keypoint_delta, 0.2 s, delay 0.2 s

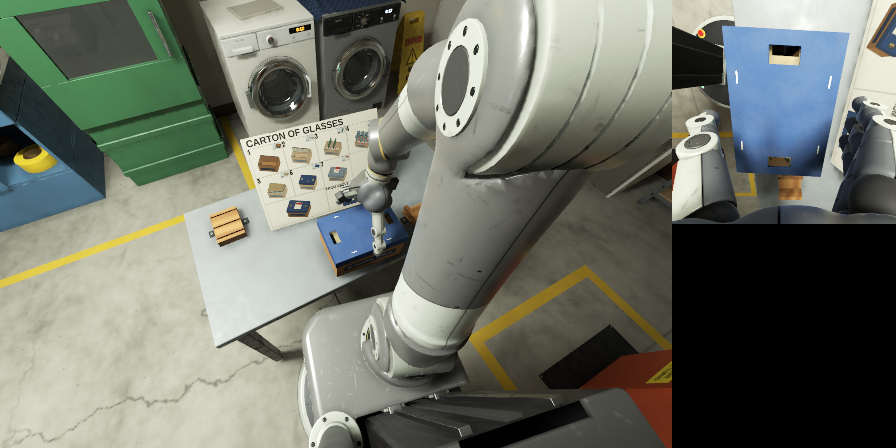R 75 638 411, -12 99 -8, -38 2 92, 152, tips 0 -99 172, 30 97 175, 0 96 175, -30 96 175. Base. Camera 772, 0 84 54, 100 0 0

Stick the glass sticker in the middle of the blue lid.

R500480501500500499500501498t500500499i500499501m500499501r500500500 B500500500
